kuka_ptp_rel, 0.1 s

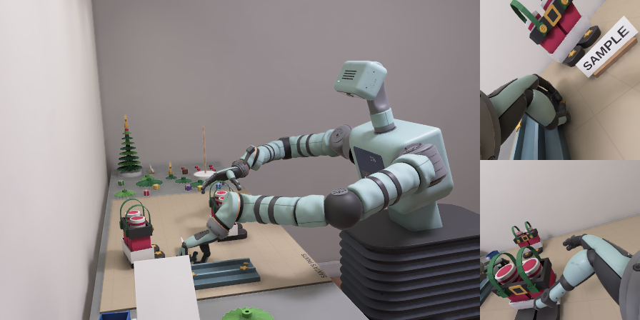R joints 54 75 -36 121 50 -40 128, 597 -159 130, 28 85 -45, 95 -32 -2, 81, tips 13 -20 98, 18 99 98, 3 99 100. L joints 87 45 -68 75 59 -69 84, 736 145 5, 16 0 -99, -99 -4 -16, 2, tips 15 -30 89, 15 -52 93, 5 -37 55. Torso joints 123. Base. Camera 858 1347 539, -21 -96 -20, -98 22 -3

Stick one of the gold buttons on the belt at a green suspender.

L: PTP_REL {A1 -0.51, A2 0.40, A3 0.06, A4 1.34, A5 -1.99, A6 -0.06, A7 1.54}
L: GRIP(0.0)
